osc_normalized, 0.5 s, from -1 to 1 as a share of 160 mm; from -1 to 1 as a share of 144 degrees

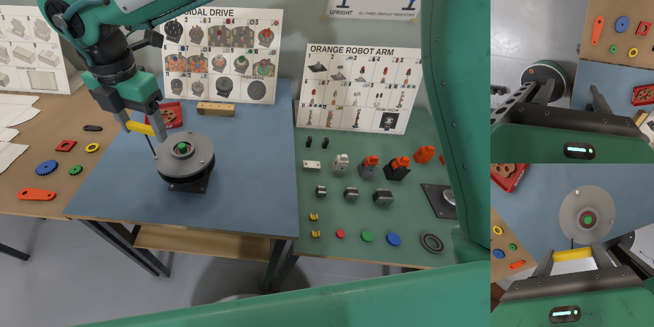R 486 149 192, 2 0 -100, -47 -88 -1, 71. L 401 398 236, 0 0 -100, 96 -27 0, 70. Base. Camera 130 -8 486, 63 -9 -77, -14 -99 0

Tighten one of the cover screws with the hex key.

[0.008, 0.014, -0.007, -0.007, 0.001, 0.443, -0.11, 0.000, 0.000, 0.000, 0.000, 0.000, 0.000, -0.28, 0.000, 0.000, 0.000]
